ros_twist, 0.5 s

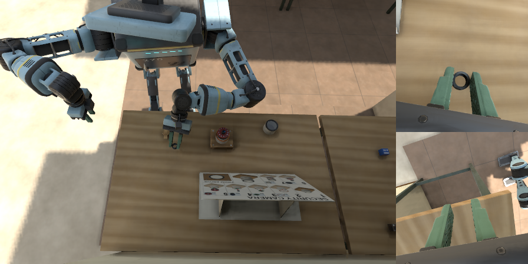R 405 -312 160, 0 1 -100, -98 18 0, 27. L 531 16 69, 60 -23 -77, -35 -94 0, 24. Base. Camera 901 51 1016, -40 7 -91, 12 99 2

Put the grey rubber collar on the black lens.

right_twist: {linear: {x: 0.000, y: 0.000, z: 0.000}, angular: {x: 0.00, y: 0.00, z: 0.00}}
right_gripper: {position: 0.027}
left_twist: {linear: {x: -0.024, y: 0.195, z: 0.106}, angular: {x: 0.00, y: 0.00, z: 0.17}}
left_gripper: {position: 0.021}
cmd_vel: {linear: {x: 0.000, y: 0.000}, angular: {z: 0.000}}
